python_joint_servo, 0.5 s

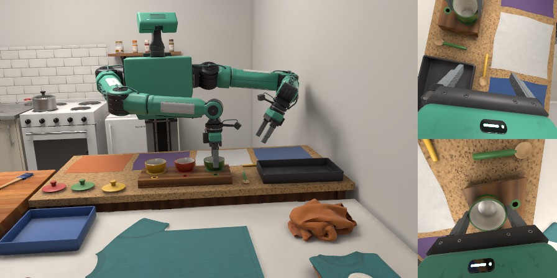R joints 82 -10 -92 66 -97 86 -8, 570 195 64, 1 -1 -100, 100 -10 1, 81. L joints 55 79 -57 105 112 -80 105, 492 407 130, -4 -50 -86, -100 10 -1, 110. Torso joints 660. Base. Camera 1919 -21 503, -96 14 -25, 15 99 -3
right.servo_j([1.430, -0.177, -1.614, 1.144, -1.702, 1.497, -0.146])
right.gripper.move(0.081)
left.servo_j([0.955, 1.385, -0.996, 1.832, 1.961, -1.399, 1.841])
left.gripper.move(0.110)
torso.move(0.660)
base.move(0.000, 0.000, 0.000)

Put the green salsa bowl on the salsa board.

right.servo_j([1.430, -0.178, -1.615, 1.142, -1.701, 1.498, -0.147])
right.gripper.move(0.110)
